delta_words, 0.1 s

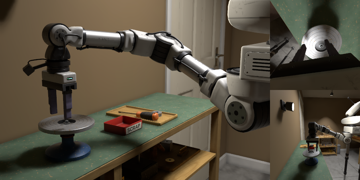R -221 260 930, 0 100 0, -71 0 70, 64. Base. Camera 405, 0 21 98, 100 1 0

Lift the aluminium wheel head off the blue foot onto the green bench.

R left 2 down 2 near 7 cw 27 B500500500
